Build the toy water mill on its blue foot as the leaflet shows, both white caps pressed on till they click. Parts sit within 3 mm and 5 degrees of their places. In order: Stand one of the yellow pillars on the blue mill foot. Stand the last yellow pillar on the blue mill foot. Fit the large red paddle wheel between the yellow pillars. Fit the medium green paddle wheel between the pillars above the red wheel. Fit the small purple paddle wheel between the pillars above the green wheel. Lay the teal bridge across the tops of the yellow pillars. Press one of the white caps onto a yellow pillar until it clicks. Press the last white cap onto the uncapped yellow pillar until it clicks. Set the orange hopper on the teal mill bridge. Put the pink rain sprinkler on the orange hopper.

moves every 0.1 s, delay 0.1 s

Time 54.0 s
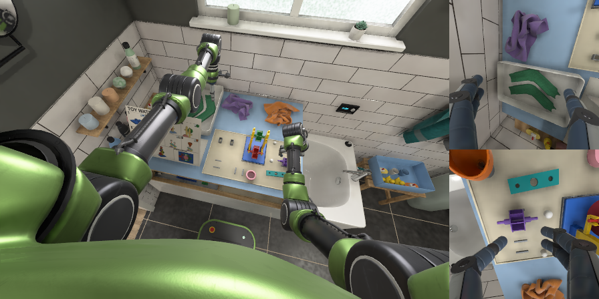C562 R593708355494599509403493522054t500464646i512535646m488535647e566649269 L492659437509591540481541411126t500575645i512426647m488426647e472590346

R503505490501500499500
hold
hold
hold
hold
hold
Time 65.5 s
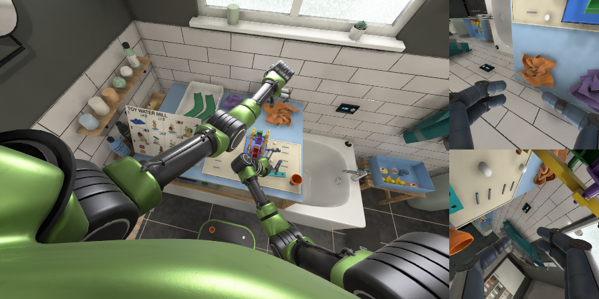C562 R572692345577525559466437570042t500470645i512529646m488529647e557655245 L573661411553581526415547524052t500535632i512466633m488466633e505605324

R531512493524538516500
R531512493524538516500
R531512494524538516500 L499499498500501500500
R531512494523538516500 L501503494500503501500
R531512495523538516500 L503508488501506503500
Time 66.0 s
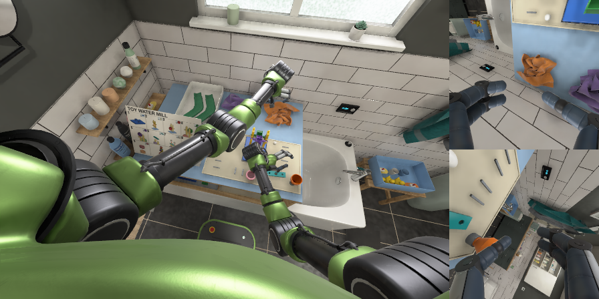C562 R586697342593531519519414547042t500470645i512529646m488529647e557654254 L573661411553581525415547525052t500535632i512466633m488466633e505605324

R531512495523538516500 L506516478501511506500
R532512495523538515500 L509523468502515508500
R532512495523538515500 L512529460502519510500
R532512496523538515500 L513532456502521511500
R532512496524538515500 L513534453503522512500
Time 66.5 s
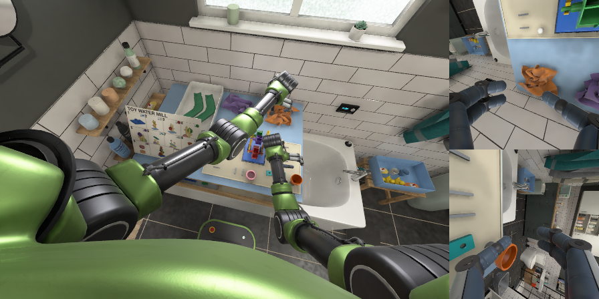C562 R599703339585550484550414501042t500470645i512529646m488529647e560652261 L576669401549585518417539540052t500535632i512466633m488466633e506610319

R533512496524538515500 L512534453503523512500
R533511496524538515500 L511534453503523512500
R533511496524538515500 L510534454502524511500
R533511496524538515500 L508534455502524511500
R533511496524538515500 L506533456503524511500
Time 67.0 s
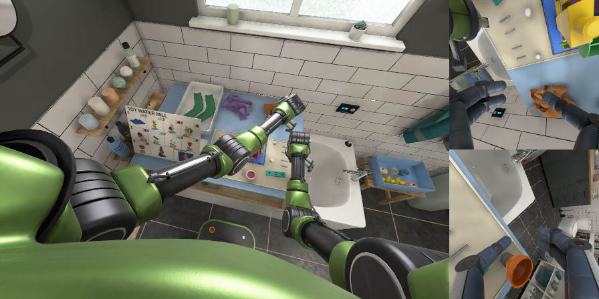C562 R611709338558574466553433447042t500470645i512529646m488529647e567651263 L581683383538592507428525565052t500535632i512466633m488466633e509618310

R533511495524538515500 L504533457503524510500
R533511494523538515500 L502533459503524510500
R533511494523538515500 L499534459503524510500
R533511494523537514500 L498533460503524510500
R530511494522536513500 L496533460503524509500
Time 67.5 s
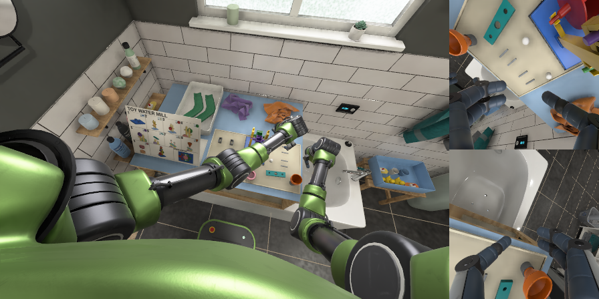C562 R624714336523593471525465410042t500470645i512529646m488529647e574652261 L582697367526597500451513586052t500535632i512466633m488466633e509625301

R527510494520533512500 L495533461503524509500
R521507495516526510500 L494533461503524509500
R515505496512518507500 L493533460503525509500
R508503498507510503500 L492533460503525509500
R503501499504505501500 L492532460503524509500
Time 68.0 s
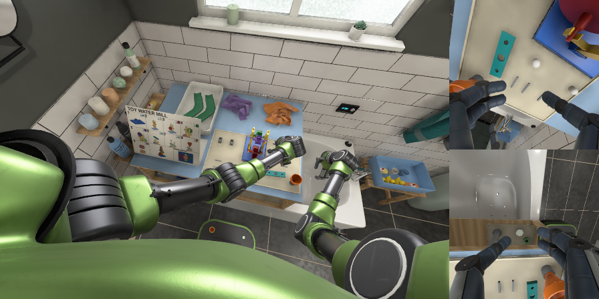C562 R633718335500599489492489401042t500470645i512529646m488529647e577652257 L581710352512599498481505598052t500535632i512466633m488466633e506632292

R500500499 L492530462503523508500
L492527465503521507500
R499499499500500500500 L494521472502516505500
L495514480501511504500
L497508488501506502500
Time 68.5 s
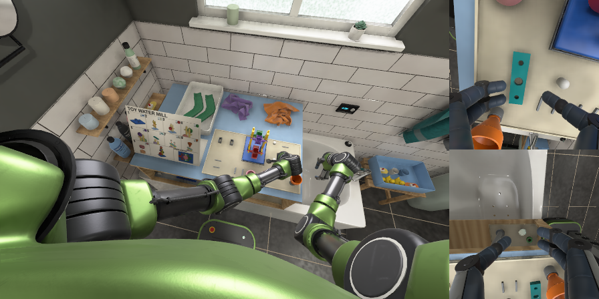C562 R633718335499600491489491401042t500470645i512529646m488529647e577652256 L578721339502600499509501600052t500535632i512466633m488466633e503638284

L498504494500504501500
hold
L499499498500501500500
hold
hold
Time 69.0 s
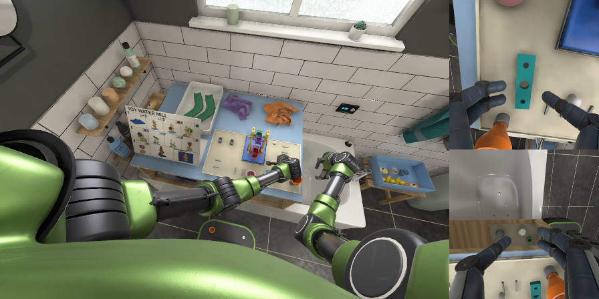C562 R633718336499600491489491401042t500470645i512529646m488529647e578652256 L578723337500600499513501599052t500535632i512466633m488466633e502638283

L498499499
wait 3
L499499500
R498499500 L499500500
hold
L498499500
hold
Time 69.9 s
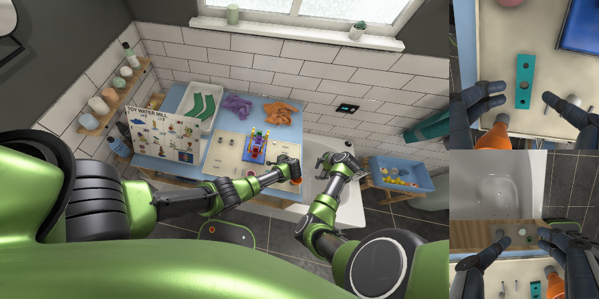C562 R633718336499600491489491401042t500470645i512529646m488529647e578652256 L578723337500600500513500599052t500535632i512466633m488466633e502638283

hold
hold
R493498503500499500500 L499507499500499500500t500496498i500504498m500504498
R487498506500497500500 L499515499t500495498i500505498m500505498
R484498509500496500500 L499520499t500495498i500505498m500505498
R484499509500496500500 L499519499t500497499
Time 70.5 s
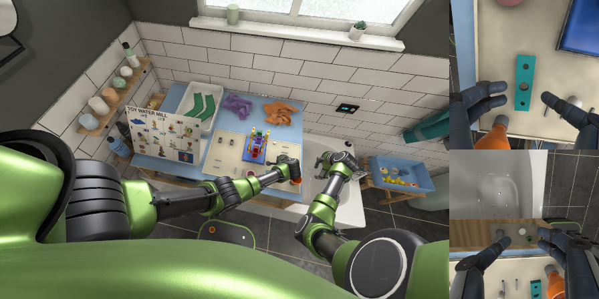C562 R632718337499600491490491401042t500470645i512529646m488529647e577652256 L578725337500600500513500599046t500532630i512469631m488469631e503638283

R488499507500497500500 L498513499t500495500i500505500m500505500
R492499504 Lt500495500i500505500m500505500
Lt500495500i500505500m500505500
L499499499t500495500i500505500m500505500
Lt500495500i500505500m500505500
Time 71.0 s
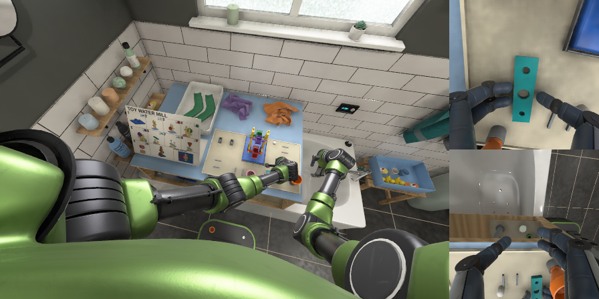C562 R628718339500600491494491401042t500470645i512529646m488529647e576652257 L578730337500600499513501599033t500525629i512475631m488475631e506635285

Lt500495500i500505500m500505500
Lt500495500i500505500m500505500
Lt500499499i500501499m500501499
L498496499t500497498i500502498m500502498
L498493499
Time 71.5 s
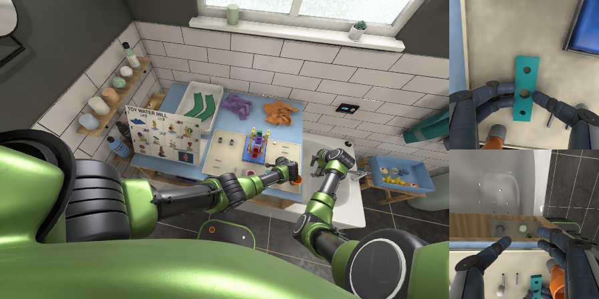C562 R628718339500600491494491401042t500470645i512529646m488529647e576652257 L578730337500600500513500599023t500520630i512480631m488480631e506635285

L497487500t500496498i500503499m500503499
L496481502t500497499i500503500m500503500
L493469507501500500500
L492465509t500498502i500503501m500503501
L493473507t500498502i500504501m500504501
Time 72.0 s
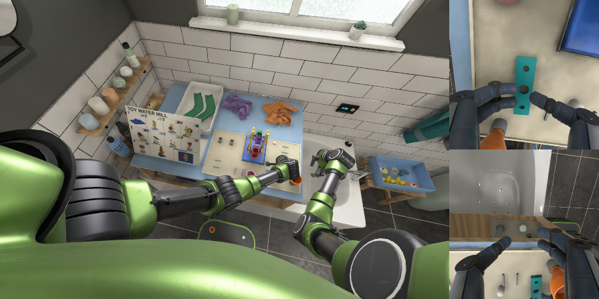C562 R628718339500600491494491401042t500470645i512529646m488529647e576652257 L577724338500600500512500599016t500516627i512483629m488483629e502638283

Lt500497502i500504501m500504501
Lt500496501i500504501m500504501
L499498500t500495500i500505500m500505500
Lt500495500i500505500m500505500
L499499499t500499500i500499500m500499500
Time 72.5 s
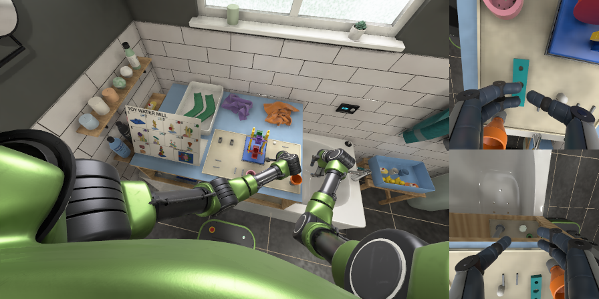C562 R628718339500600491494491401042t500470645i512529646m488529647e577652257 L576718340500600500512500599006t500511630i512489631m488489631e499640282

L500503497t500512500i500489500m500489500
L502508494t500521500i500480500m500480500
L504511493t500523502i500479502m500478502
L505511492i500485502
L503509494
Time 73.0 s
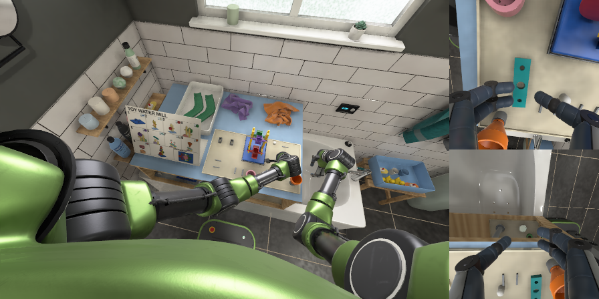C562 R628718339500600491494491401042t500470645i512529646m488529647e577652257 L577720339500600500512500599036t500527630i512475631m488474631e501639283

L501506495
Lm500499500
hold
L499499499
hold
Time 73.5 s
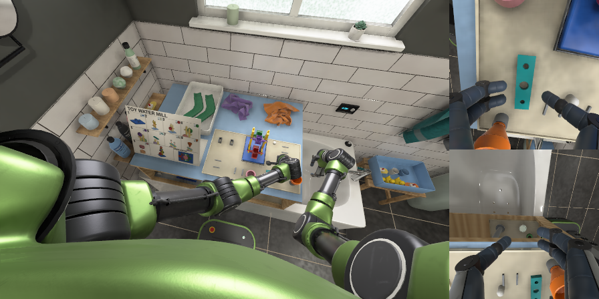C562 R628718339500600491494491401042t500470645i512529646m488529647e576652257 L578723337500600500512500599051t500535632i512467633m488466633e502639283

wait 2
L499507499499500500500t500498498i500501498m500502498
L500515499t500495498i500505498m500505498
L499521500
L499520499t500496499i500504499m500504499
L499514499t500495500i500505500m500505500
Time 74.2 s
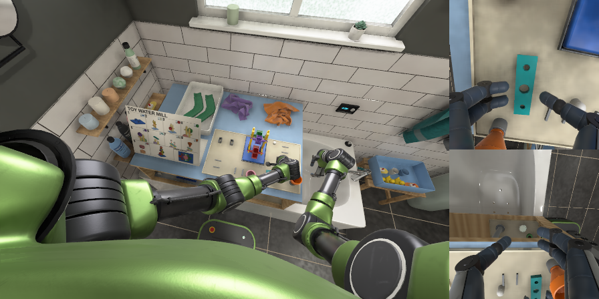C562 R628718339500600491494491401042t500470645i512529646m488529647e577652257 L578727337500600499512501599043t500530630i512471631m488470631e505636284

Lt500495500i500505500m500505500
Lt500495500i500505500m500505500
Lt500495500i500505500m500505500
Lt500495500i500505500m500505500
Lt500495500i500505500m500505500
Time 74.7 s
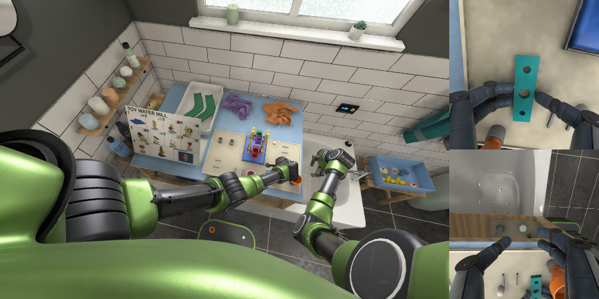C562 R628718339500600491494491401042t500470645i512529646m488529647e576652257 L578730337500600499512501599029t500523630i512478631m488477631e507634285

Lt500495500i500505500m500505500
Lt500498499i500501499m500501499
Lt500497497i500503498m500502498
hold
Lt500496498i500504499m500504499
Lt500497500
L498500500m500503500
L498501500t500501501i500500499m500500499
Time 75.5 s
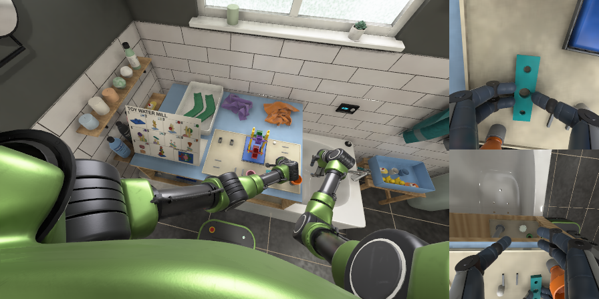C562 R628718339500600491494491401042t500470645i512529646m488529647e577652257 L578730337500600500513501599021t500518628i512481630m488480630e507634285

L497502500t500507501i500495500m500495500
L497504500t500510501i500492500m500492500
L497504500500500499500t500510502
Lt500507501
Lt500504501
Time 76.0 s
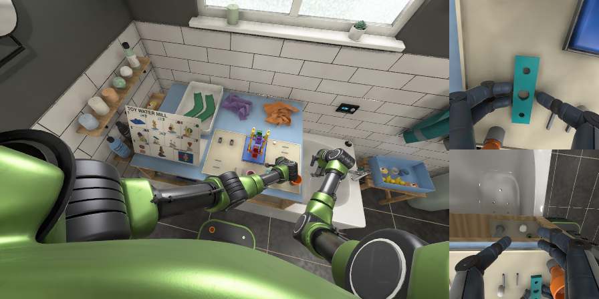C562 R628718339500600491494491401042t500470645i512529646m488529647e576652257 L578731337500600500513500599036t500526629i512474631m488473630e507634285

Lt500504501
L498500499
Lt500503501
hold
R499499500500499500500 Lt500498501i500504500m500504500
R498498502500495499500 L498500499500500501500t500496501i500505500m500505500
R497496504500489499500 Li500505500
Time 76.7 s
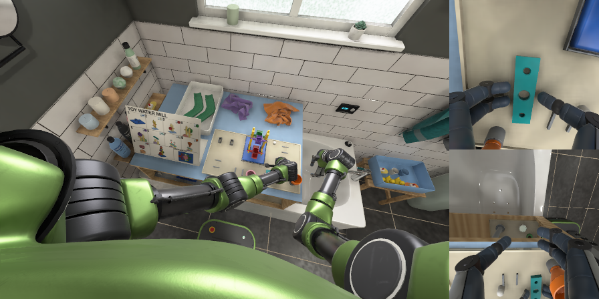C562 R628718339500600491494491401042t500470645i512529646m488529647e577652257 L578731337501600500513500599038t500528629i512473631m488473630e507634285

R495493508500480497500 Lt500495500i500505500m500505500
R494490512500471496500 Lt500495500i500505500m500505500
R492487516501464495500 Lt500495500i500505500m500505500
R492486518501459495500 Lt500499500i500501500m500500501
R491486519500456495500 L497498498t500496498i500502499m500502499
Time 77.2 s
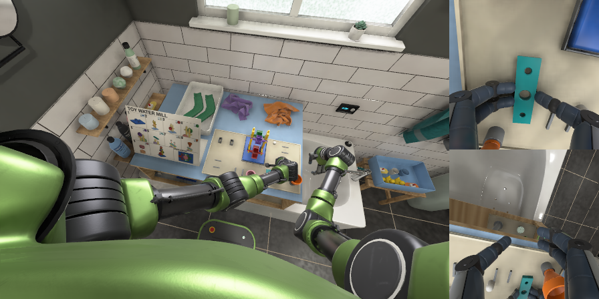C562 R626716343506599491521490403042t500470645i512529646m488529647e578651259 L578731337500600500513500599027t500523630i512480631m488480631e507634285

R491486519500455495500 L497495498t500492496i500505497m500505497
R491485520500455495500 L497489499t500490494i500507496m500507496
R491485519501455495500 L496481502
R491485519501455495500 L491469506501500500500t500493497i500506498m500506498
R491485519500455495500 L486458511501501500500
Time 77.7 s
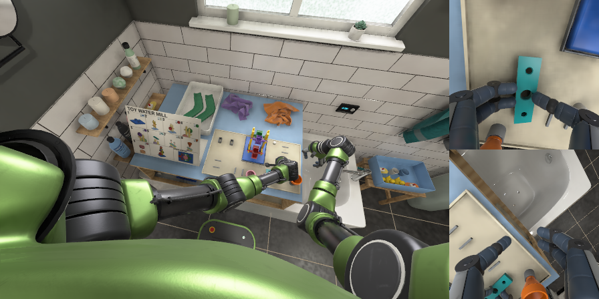C562 R624711350517599498571487431042t500470645i512529646m488529647e580649266 L577728337500600500513500599021t500519627i512482629m488482629e505636284

R491485519500455495500 L480446515502501500500
R491485518500455495500 L476439518502502501500i500506498
R491486518500455495500 L474434519
R491486518500455495500 L474433521502502501500
R493486517500458495500 L473433522501502501500
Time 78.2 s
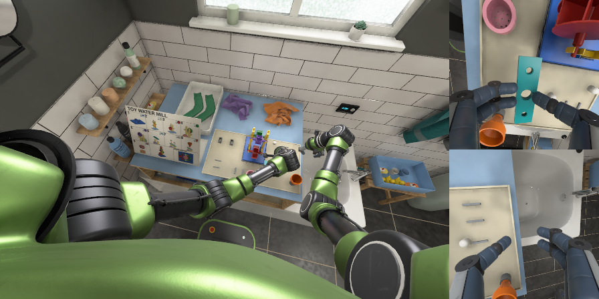C562 R621705358521597511597481485042t500470645i512529646m488529647e583645274 L571709343499600502514498599020t500520628i512483630m488483629e494644281

R493488515500462496500 L473434524501503501500
R494490512500470497500 L472435528
R495493508500479498500 L471439532500502501500
R497495504500487499500 L470444539500502501500
R498497502 L471451545499502500500t500491496i500506498
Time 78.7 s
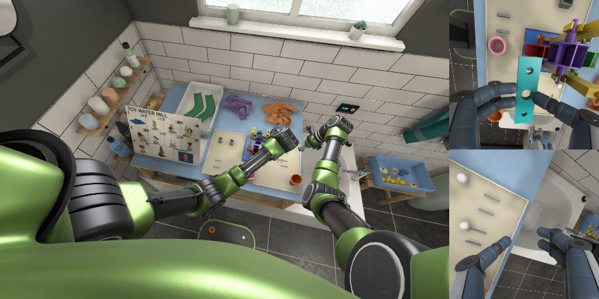C562 R619701364518596521592476531042t500470645i512529646m488529647e585641281 L561683353499600503517497598020t500519628i512483630m488483629e489645284

L474464549498503500500
L478480549497503499500
L485494541
L491504529
L496506516
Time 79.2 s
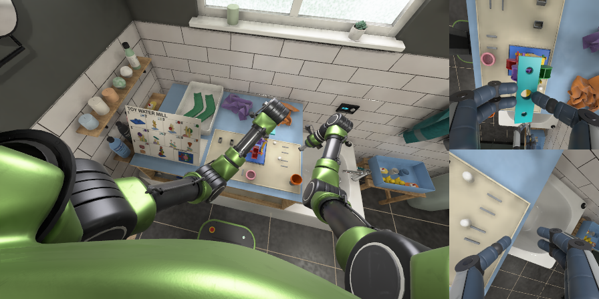C562 R618701365517596522590475537042t500470645i512529646m488529647e585640282 L551670371499600501521499598020t500519628i512482630m488482630e490641295

hold
L499501501500500500500
hold
hold
hold
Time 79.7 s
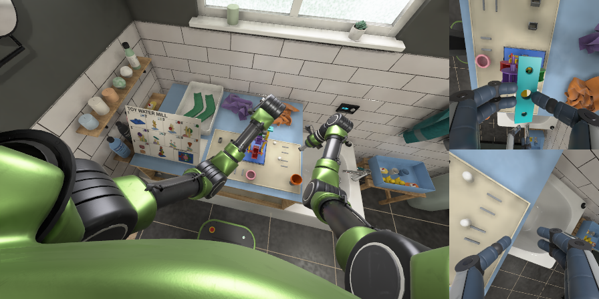C562 R618701365517596522590475537042t500470645i512529646m488529647e585640282 L551672375499600500521500598019t500519628i512483630m488482630e490639297

L499500500501500499500
L498499498505501499500
L498500496510501498500
L498501494513501498500
L499502494514501497500
L499504496510500498500
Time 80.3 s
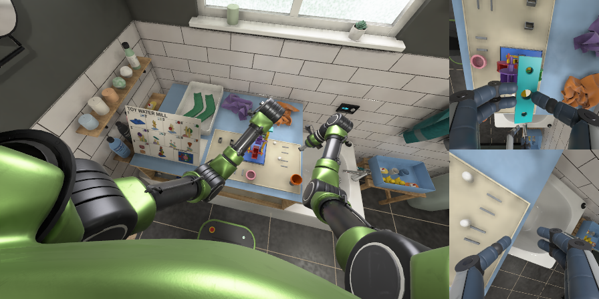C562 R618701365517596522590475537042t500470645i512529646m488529647e585640282 L550672375501600508522492597019t500519628i512483630m488482630e488642293

L498505498506500499500
L498506499
L499508499
L499508499
L499507499
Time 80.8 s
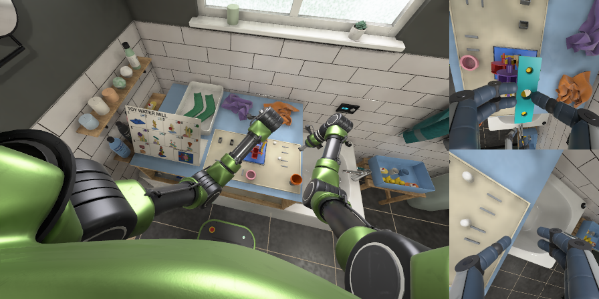C562 R618701365517596522590475537042t500470645i512529646m488529647e585640282 L551675375502599517522483596019t500518628i512483630m488482630e486644289

L499507499
L498507499
hold
L498503499
hold
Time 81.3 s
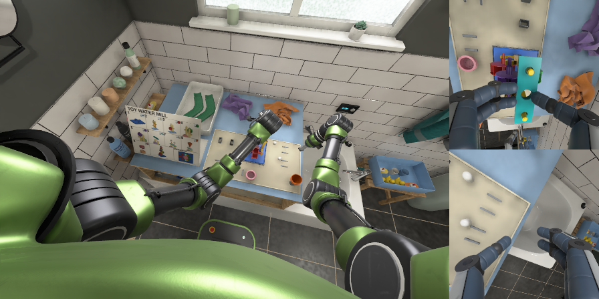C562 R618701365517596522590475537042t500470645i512529646m488529647e585640282 L551678375502599517522483596019t500518628i512483630m488482629e485645289

hold
R492502498499499500500t500499500i500501500 Lt500495497i500505498m500504499
R484507498498497501500 L499499499t500499500i500501500m500501500
R471515496495495502500 Lt500501500i500499500m500499500
R459521495493492502500 Lt500503500i500497500m500497500
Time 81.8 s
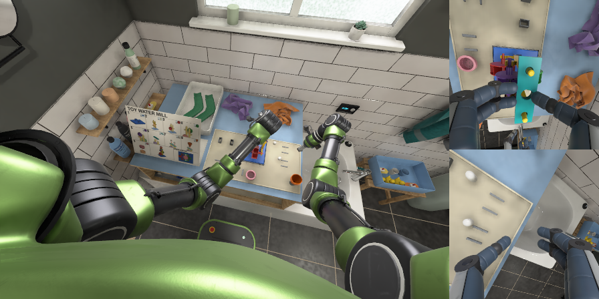C562 R616702365517596521589476538043t500470645i512530646m488529647e584640282 L551678375502599517522483596019t500519628i512483630m488482630e485645289

R449527493491490503500 Lt500504500i500496500m500496500
R442529492490489503500 L499498499t500506500i500493500m500494500
R442528490490489504500 L498493498t500513502i500488501m500488501
R446525490491490503500 L497487495t500510502
R458519491493492503500 L493482489501500499500t500507501
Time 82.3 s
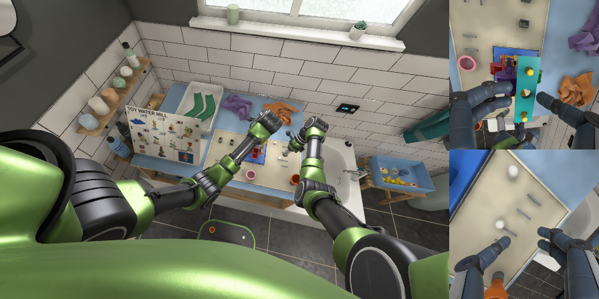C562 R596713362511599511584485552043t500469645i512530646m488529647e578641284 L551677374502599517522483596038t500529629i512473631m488473630e485645289

R470513493495495502500 L486481481501499499500
R483507496 L474486471501498500500
R490503497 L462496463501497500500i500499500m500499500
R496500499500499500500 L451509463501496500500
L444520466500496500500
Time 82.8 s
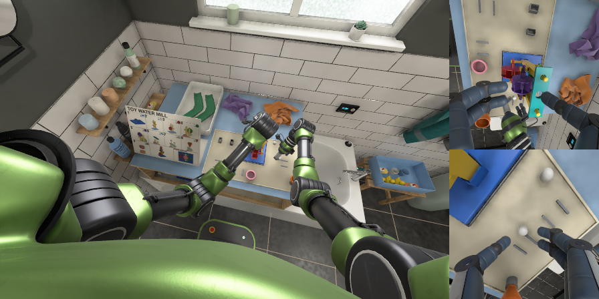C562 R587718360508600506581490558043t500469645i512530646m488529647e575640285 L543672365503598518520482596047t500533630i512468631m488468631e480648283

R499499499 L441528473500495500500
L441533477499496501500
L444533480499496501500
L450530483499496500500
L462523486
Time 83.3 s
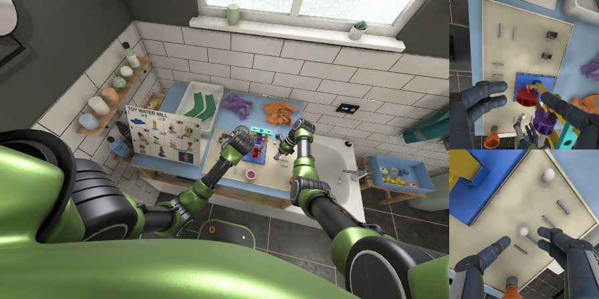C562 R587718360508599506581490558043t500469645i512530646m488529647e575640285 L521683356501598518514482597048t500533630i512468631m488468631e463655268

L473516490
R499499499 L485508494
L492504496500499501500
hold
hold
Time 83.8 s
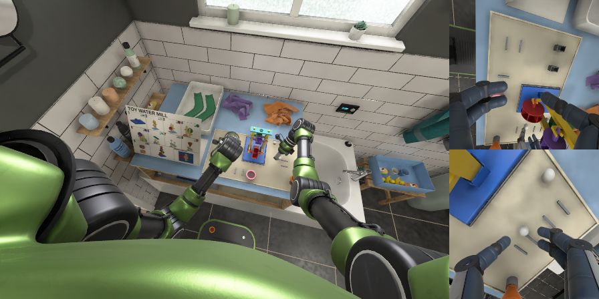C562 R587718360508599506581490558043t500469645i512530646m488529647e575640286 L512689353501598518512482598048t500533630i512468631m488468631e456656261

L499500499
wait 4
R500499498 L500500499
hold
hold
R500499499 L500499499
hold
hold
R500510500t500504500i500496500m500496500
R501519500i500495500m500495500
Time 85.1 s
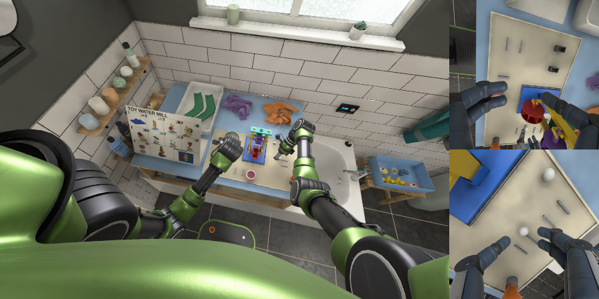C562 R587718360508599506581490558043t500469645i512530646m488529647e575640285 L512689353501598518511482598048t500533630i512468631m488468631e456656260

R501526500500501501500t500504500m500495500
R502524500t500504500i500496500m500495500
R501516500t500504500i500496500m500495500
R500508500500500500500t500504500i500496500m500495500
Rt500504500i500496500m500495500
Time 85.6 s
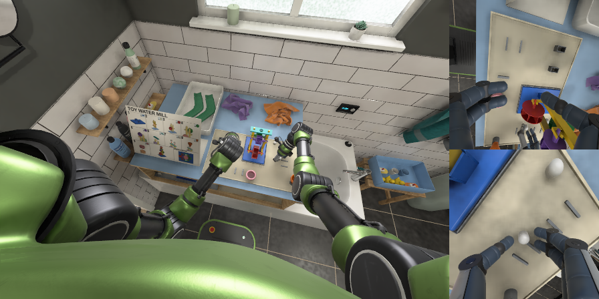C562 R587726360507600506581491558030t500475645i512524646m488522647e576637289 L512689352501598518511482598048t500533630i512468631m488468631e456656260

Rt500504500i500496500m500495500
Rt500504500i500496500m500495500
Rt500504500i500496500m500495500
Rt500504500i500496500m500495500
Rt500504500i500496500m500495500
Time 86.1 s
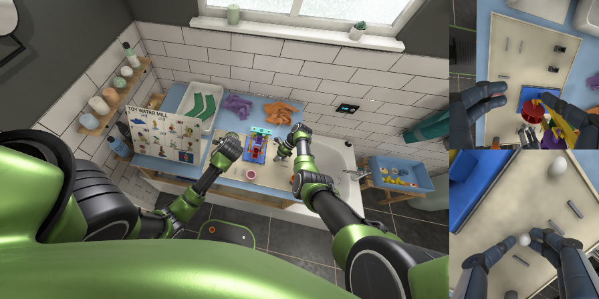C562 R587726361507600505581491558021t500479645i512518646m488515647e577637291 L512689353501598518511482598048t500533630i512468631m488468631e456656261

Rt500505500i500496500m500495500
R501500499t500505500i500496500m500495500
R501496499t500505500i500496500m500494500
R500491498t500500499i500496501m500499500
R498483496502502500500t500499499i500495500
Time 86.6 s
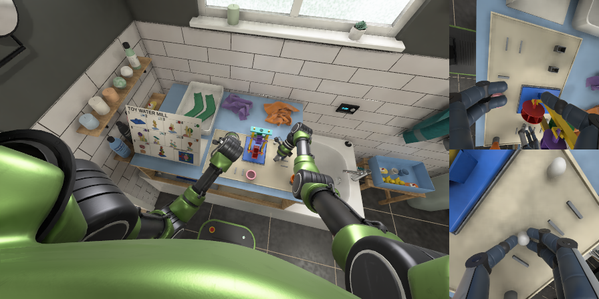C562 R588726361507600505581491558012t500482646i512512646m488510648e577637290 L512689353501598518511482598048t500533630i512468631m488468631e456656261

R495474493503505501500i500494500
R490462487506510502500t500507498i500497498m500493497
R486452482509515503500t500514496i500494497m500489496
R479443480510519503500t500518493i500491495m500487494
R472438481510521503500t500516494i500490495
